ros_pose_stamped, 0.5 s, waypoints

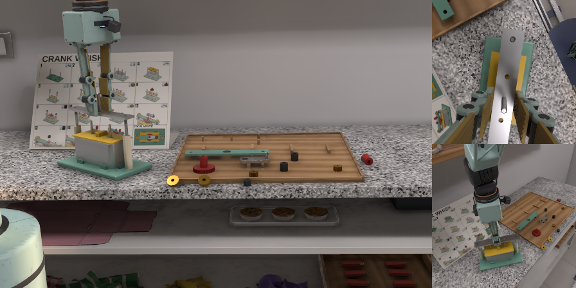R 313 -442 170, 0 0 -100, -27 96 0, 33. Base. Camera -1131 209 492, 79 -55 -27, -58 -81 -3
pose: {position: {x: 0.3127, y: -0.4420, z: 0.1700}, orientation: {x: 0.135, y: -0.991, z: 0.000, w: 0.001}}
gripper: {position: 0.0331}
base: {forward: 0.0000, left: 0.0000, turn_left: 0.000}

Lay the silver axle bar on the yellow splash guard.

pose: {position: {x: 0.3127, y: -0.4419, z: 0.1452}, orientation: {x: 0.135, y: -0.991, z: -0.001, w: 0.001}}
gripper: {position: 0.0000}
base: {forward: 0.0001, left: 0.0000, turn_left: 0.000}
